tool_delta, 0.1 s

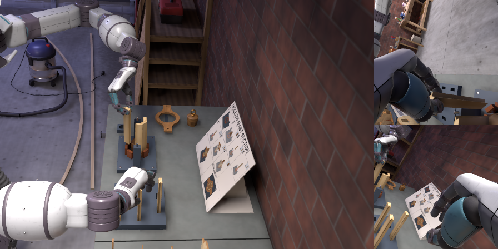R -63 929 917, 22 87 45, 39 -50 77, 26, tips 21 35 153, 30 81 155, 6 81 154. L -165 998 1458, 35 88 -31, 65 1 76, 7, tips 22 -44 153, 30 -72 154, 5 -71 154. Base. Camera 1273, 5 59 81, 100 -8 0

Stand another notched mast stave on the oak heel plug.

R500500500t500500500i500500500m500500500 L500506504501500500493t501478492i499515494m500509496 B500500500
